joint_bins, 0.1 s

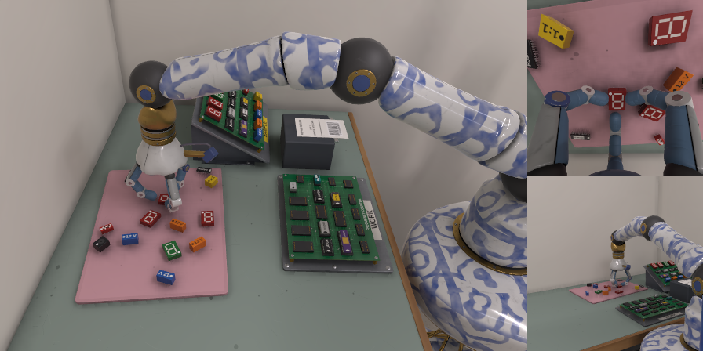R joints 9 61 4 46 -4 73 -67, 687 -88 13, 0 0 -100, 50 87 0, 29, tips 0 -19 132, 19 13 132, -22 13 132. Torso joints 483. Base. Camera 526 540 594, -3 -78 -63, -100 0 6

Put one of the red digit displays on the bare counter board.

128 128 128 128 128 129 128 26 128 128 128 128 128 128 128 128 128 128 128 128 128
